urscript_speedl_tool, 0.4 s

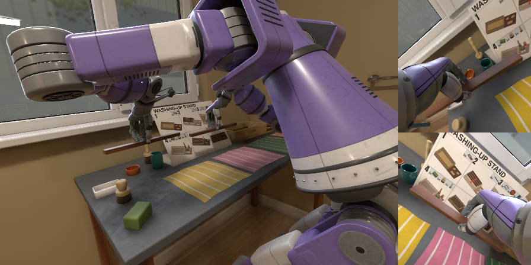R 60 177 922, 0 100 0, -66 0 75, 19, tips 15 28 124, 21 63 125, 4 62 125, -12 61 122. L -210 157 686, 0 100 0, 66 0 -75, 19, tips 15 -28 124, 21 -62 125, 4 -63 125, -12 -62 122. Base. Camera 329, -2 21 98, 100 8 0

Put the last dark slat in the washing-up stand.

speedl(in_tool([0.000, 0.000, 0.000, 0.00, 0.00, 0.00]), a=5) # right
rq_move(245) # right
set_thumb([0.000, 0.000, 0.000]) # right
set_index([0.000, 0.000, 0.000]) # right
set_middle([0.000, 0.000, 0.000]) # right
set_ring([0.000, 0.000, 0.000]) # right
speedl(in_tool([0.000, 0.000, 0.000, 0.00, 0.00, 0.00]), a=5) # left
rq_move(244) # left
set_thumb([0.000, 0.000, 0.000]) # left
set_index([0.000, 0.000, 0.000]) # left
set_middle([0.000, 0.000, 0.000]) # left
set_ring([0.000, 0.000, 0.000]) # left
set_base([0.000, -0.143, 0.000])
